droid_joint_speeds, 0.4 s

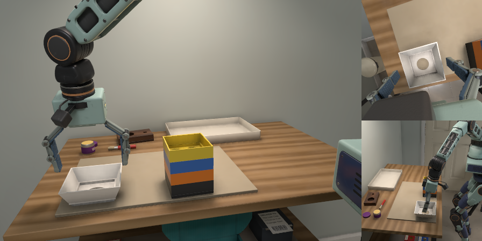R joints -68 58 1 66 -15 51 68, 314 600 79, 21 3 -98, 18 -98 1, 138. Torso joints 380. Camera -262 383 345, 96 1 -27, 0 -100 -3

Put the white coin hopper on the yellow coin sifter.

[-0.01, 0.14, -0.02, -0.01, -0.01, -0.13, 0.03, 0.00, 0.000]
